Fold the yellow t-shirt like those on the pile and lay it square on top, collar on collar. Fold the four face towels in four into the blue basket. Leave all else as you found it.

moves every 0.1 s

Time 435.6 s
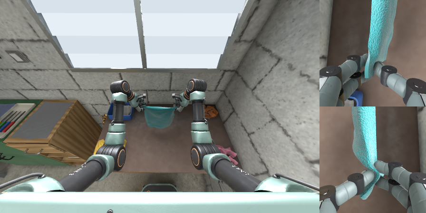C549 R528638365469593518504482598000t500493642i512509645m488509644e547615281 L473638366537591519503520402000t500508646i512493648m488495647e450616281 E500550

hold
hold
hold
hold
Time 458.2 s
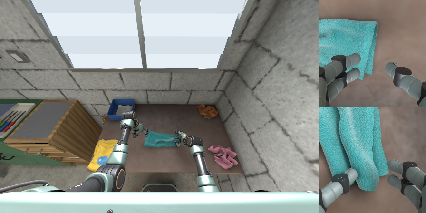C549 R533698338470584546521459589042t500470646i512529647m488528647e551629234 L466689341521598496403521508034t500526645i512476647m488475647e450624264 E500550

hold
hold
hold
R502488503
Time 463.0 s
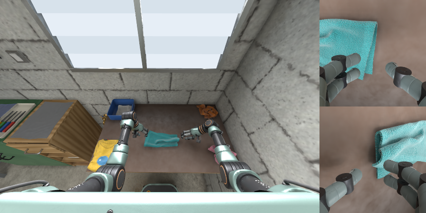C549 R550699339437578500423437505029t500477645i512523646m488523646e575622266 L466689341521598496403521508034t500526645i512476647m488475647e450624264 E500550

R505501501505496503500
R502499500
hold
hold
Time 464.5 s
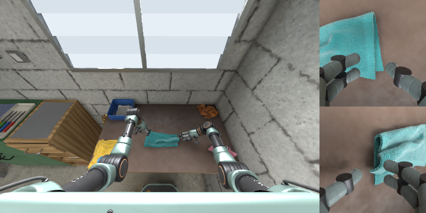C549 R545702338436576501424436501029t500477645i512523646m488523646e573623265 L472691347519598489411522540035t500526645i512475647m488475647e453619275 E500550

R490503495 L509503508500517500500
R490503495 L508504508500516500500
R489502497 L508505508501516501500
R489500499 L507506507502515501500
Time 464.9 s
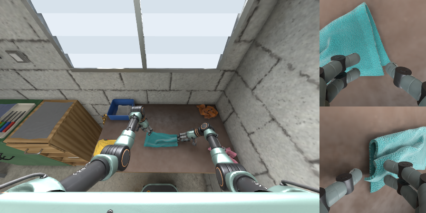C549 R541703337436576501424436501029t500477645i512523646m488523646e571624265 L475694350516598486421521557035t500526645i512475647m488475647e454615281 E500550

R488499500 L508506506503514502500
R488498500 L507506505504513502500
R488498500 L508506505504514502500
R488498500 L506506506503513502500
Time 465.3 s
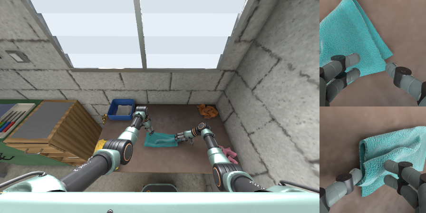C549 R536703337436576501424436501029t500477645i512523646m488523646e568624265 L478697353510599488433516573035t500526645i512475647m488475647e457611286 E500550

R488499500 L507506506503513502500
R489499500 L507505506503513501500
R493499499 L504503503502509501500
hold
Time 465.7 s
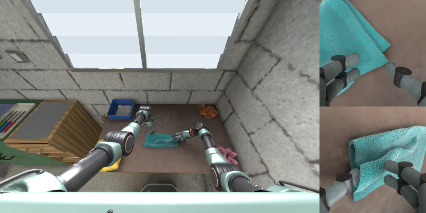C549 R533703337436577501424436501029t500477645i512523646m488523646e566624264 L480699355507599489445513582035t500526645i512475647m488475647e459604292 E500550

hold
hold
hold
hold
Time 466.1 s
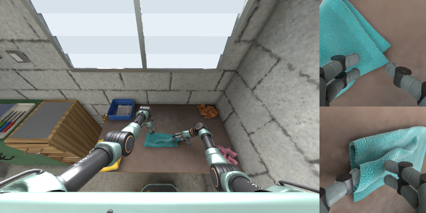C549 R533703337436576501424436501029t500477645i512523646m488523646e566624264 L480699355507599489444513582035t500526645i512475647m488475647e459605292 E500550

R500500500t500501500i500499500m500499500 L500499498
R501500500t500508498i500494498m500494498 L501498498
R502500499t500504500i500496500m500496500
R502500498t500503501i500496501m500496501 L501498498
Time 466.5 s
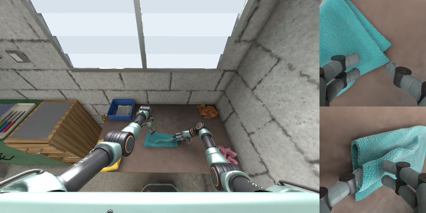C549 R534703337436577501423436501021t500481644i512519646m488519646e566624265 L481699355507599489444513582035t500526645i512475647m488475647e459605292 E500550

R501501498t500502501i500498501m500498501 L501498497501500500500
R501501499t500503501i500496501m500496501
R501500500t500504500i500495500m500495500 L501498497
R501500499t500504500i500495500m500495500 L501498498
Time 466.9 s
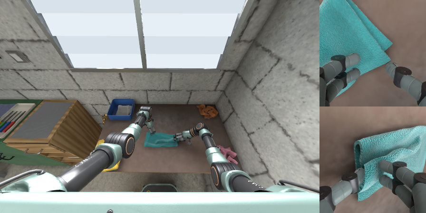C549 R534704337436576501424436501014t500484645i512515647m488515647e566624265 L481699355507599490444512582035t500526645i512475647m488475647e459606291 E500550

R502501499t500505500i500494500m500494500 L501499498
Rt500505500i500494500m500494500 L501499498
Rt500505500i500494500m500494500 L502498498
Rt500505500i500494500m500494500
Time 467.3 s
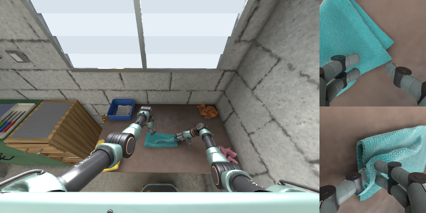C549 R535704337436576501424436501002t500490646i512509647m488508647e567624266 L482699355507599490444512582035t500526645i512475647m488475647e460606291 E500550

Rt500505500i500494500m500494500 L501498497501499500500
Rt500505500i500493499m500494499 L501498497
Rt500506500i500492499m500493500
Rt500507497i500492497m500494497
Rt500520489i500482491m500484492
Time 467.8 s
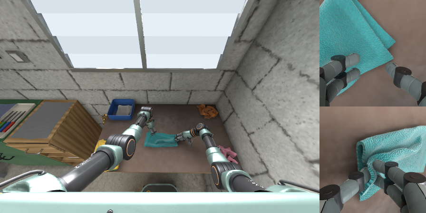C549 R535704337436576501424436501000t500491647i512507649m488506648e567624266 L482699354507599491444511582035t500526645i512475647m488475647e460607289 E500550

Rt500531480i500473485m500474485
Rt500534477i500470482m500472483
Rt500533478i500471483m500473484
Rm500474485
hold
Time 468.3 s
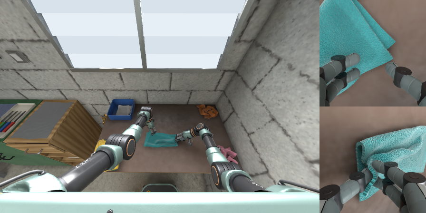C549 R535704337436576501424436501000t500493646i512506648m488503647e567624266 L483699354507599491444511582035t500526645i512475647m488475647e460607289 E500550

Re500503500 L499501499e499501502
Re501509497 L499506499e499506502
Re501515494 L499511498e499511502
Re501517494 L500513498e500514502
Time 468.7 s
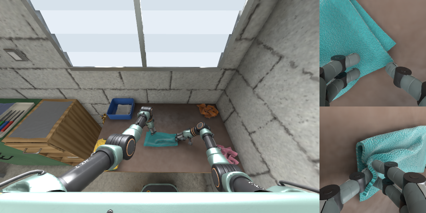C549 R535700337436577501423436501000t500493646i512506648m488503647e567625263 L482699354507599491444511582035t500526645i512475647m488475647e460607289 E500550

Re501517495 L500514498e500514502
Re501514497 L500511499e500511502
R500499499 L500506499e499506502
hold
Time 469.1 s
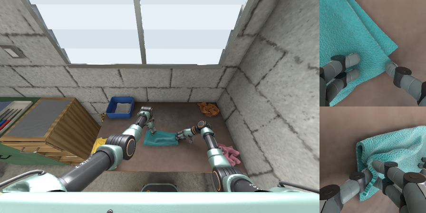C549 R535696337436577501423436501000t500493646i512506648m488503647e567625262 L483698354507599491444511582035t500526645i512475647m488475647e460607289 E500550

hold
L499499498
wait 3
L499501498
hold
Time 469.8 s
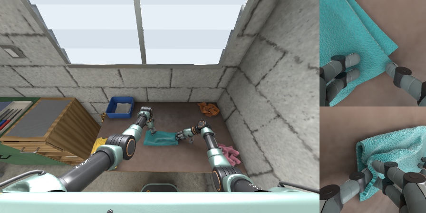C549 R535696337436576501424436501000t500493646i512506648m488503647e567625262 L482699354507599491444511582035t500526645i512475647m488475647e460607290 E500550

L500502498
hold
Lt500501501
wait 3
Lt500502501
hold
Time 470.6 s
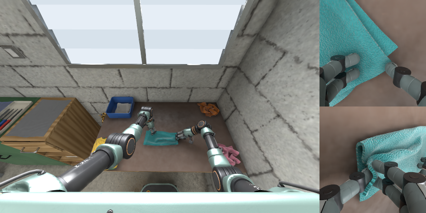C549 R535696338436576501424436501000t500493646i512506648m488503647e567625262 L482699355506599491443511582034t500526645i512474647m488474647e460606291 E500550

hold
Lt500498500i500502500m500502500
L500501497t500493498i500506498m500506498
L500501496499501499500t500485495i500512497m500512497
L501501496t500477491i500518494m500518494
L501501497499500499500t500473487i500521492m500522492
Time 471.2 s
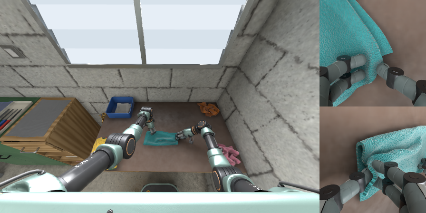C549 R535696337436576501424436501000t500493646i512506648m488503647e567625262 L483699354507599490444512582006t500509640i512486643m488486644e460606290 E500550

L500500497t500482492i500516494m500517494
Lt500490497i500511497m500511497
L499500497t500494499i500508499m500508499
L500501497499500500500t500493498i500510498m500509498
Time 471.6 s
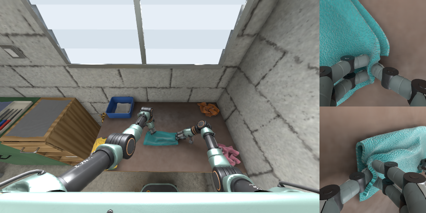C549 R535696337435576501424435501000t500493646i512506648m488503647e567625262 L483700354508599490444513582001t500507640i512488644m488489644e460606290 E500550

Lt500493498i500509498
L500502496499500499500t500491497i500510497m500509497
Lt500492497i500509497
L500501496t500487494i500513495m500513496
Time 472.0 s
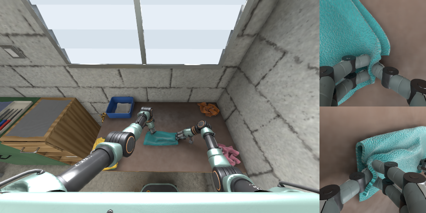C549 R535696338436576501424436501000t500493646i512506648m488503647e567625262 L483700354508599489444514582000t500507641i512489644m488490644e460605292 E500550

L501501495m500513495
L501501495499500500500t500480489i500518492m500518492
Lt500479488i500519491m500518491
Lt500478487i500520491m500519491
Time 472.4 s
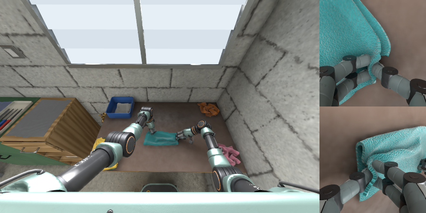C549 R535696337436576501424436501000t500493646i512506648m488503647e567625262 L484699353508599488444515582000t500507642i512490645m488491644e460605292 E500550

hold
hold
L500502496i500520490
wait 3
L500501496
hold
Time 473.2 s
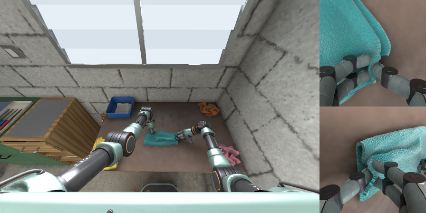C549 R535696338436576501424436501000t500493646i512506648m488503647e567625262 L484699353508599488444515582000t500507642i512490645m488491644e460605292 E500550

hold
R499495498501500498500 L498496494499500497500
R497491497503501497500 L496490493498500495500
R495488496504501496500 L495487492497500494500m500520490
